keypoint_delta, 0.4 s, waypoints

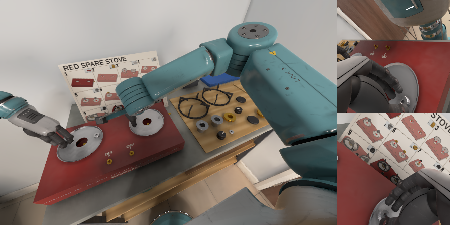R -144 348 294, -9 100 -1, -36 -3 93, 21, tips 14 28 125, 24 64 125, 6 64 125. L -372 348 194, -7 100 -4, -99 -6 10, 20, tips 16 -29 124, 24 -63 125, 6 -64 124. Base. Head -23 46. Camera 1276, 0 72 70, 100 0 0

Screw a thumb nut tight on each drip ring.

R503501501524502515471497475t500498500i500501500m500501500 L500500497505500473494500536t499501500i500498501m500499501 B500500500 E501500
